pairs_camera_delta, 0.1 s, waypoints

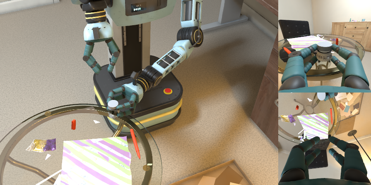R -104 -76 1044, 13 95 28, 99 -12 -5, 22, tips 19 -19 131, 19 19 131, -19 19 131, -19 -19 131. L -88 55 1266, -62 54 -57, -78 -43 45, 30, tips 19 23 131, 19 -23 131, -19 -26 131, -19 25 131. Camera 1550, 0 -72 -69

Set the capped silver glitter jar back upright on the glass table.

R: position x=-1 y=+0 z=+0 rotation rx=+0.2 ry=-0.2 rz=+0.2 grip=-1 thumb thumb_x=+0 thumb_y=+0 thumb_z=+0 index index_x=+0 index_y=+0 index_z=+0 middle middle_x=+0 middle_y=+0 middle_z=+0 ring ring_x=+0 ring_y=+0 ring_z=+0 | L: position x=-1 y=+0 z=+1 rotation rx=+0.2 ry=+0.2 rz=-0.2 grip=-3 thumb thumb_x=+0 thumb_y=+2 thumb_z=+0 index index_x=+0 index_y=-1 index_z=+0 middle middle_x=+0 middle_y=-1 middle_z=+0 ring ring_x=+0 ring_y=+2 ring_z=+0
